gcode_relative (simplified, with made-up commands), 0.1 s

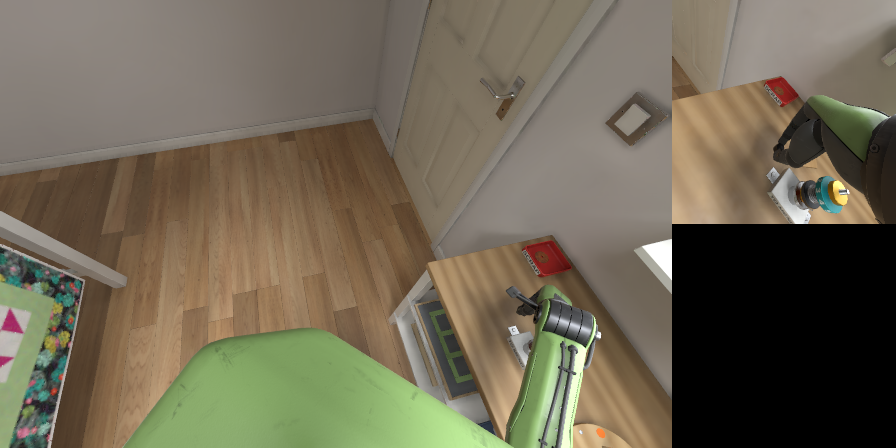R 494 -287 97, 1 0 -100, 92 -40 0, 3, tips 15 33 125, 16 57 126, 7 43 70, -10 41 62. Base. Camera 109 34 789, 44 26 -86, 51 -86 0

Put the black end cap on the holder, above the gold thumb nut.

G91 G1 X-9.5 Y-13.0 Z14.8 A0.0 B-0.1 C-3.8 S0.0
